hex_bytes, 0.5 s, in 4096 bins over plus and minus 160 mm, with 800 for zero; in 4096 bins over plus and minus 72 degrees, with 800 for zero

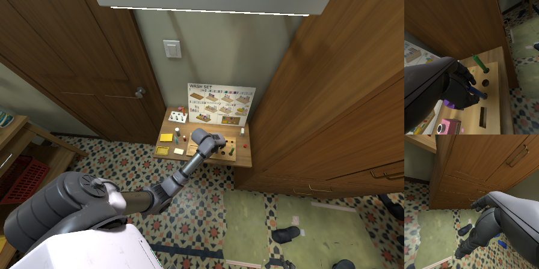R 310 772 -224, 0 100 0, 71 0 70, 96, tips 15 -12 123, 26 105 124, 5 106 125, -16 106 122, -40 102 103. L 95 753 340, 0 100 1, -91 1 -41, 24, tips 14 -27 124, 22 -66 125, 5 -66 125, -11 -39 63, -27 -37 57. Base. Head 45 60. Camera 856, 0 87 50, 100 0 0

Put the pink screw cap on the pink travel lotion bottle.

8008008008008008000008008008008008008008008008008008008008008008007F980549D800800800C098008008008008008008008008008008008007F97FC80F800800800800800
